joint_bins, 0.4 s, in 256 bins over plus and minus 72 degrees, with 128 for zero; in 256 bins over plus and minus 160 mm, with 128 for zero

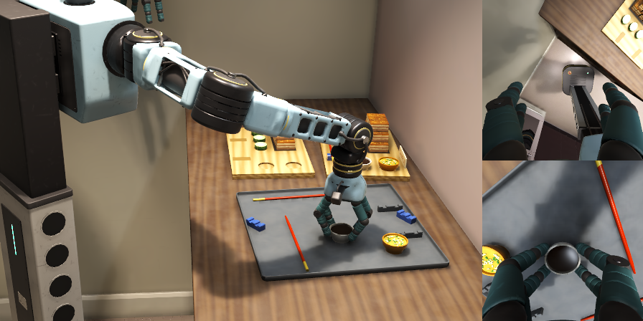R joints 89 101 -110 95 89 -69 -125, 323 -571 31, 0 0 -100, -48 88 0, 36, tips 19 -26 131, 19 26 130, -19 25 131, -19 -26 131. L joints 148 59 -117 121 -54 97 -33, 349 217 336, 0 0 -100, 0 -100 0, 112, tips 19 66 131, 19 -66 131, -19 -66 131, -19 66 131. Torso joints 732. Base. Camera -676 -1403 789, 59 69 -43, 76 -65 2

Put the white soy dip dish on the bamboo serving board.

130 131 137 139 126 116 137 49 128 128 128 128 128 128 128 127 128 128 128 128 128 128 128 128 128 128 128 255 128 128 128 128 128 128 128 128 128 128 128 128 128 128 128 128
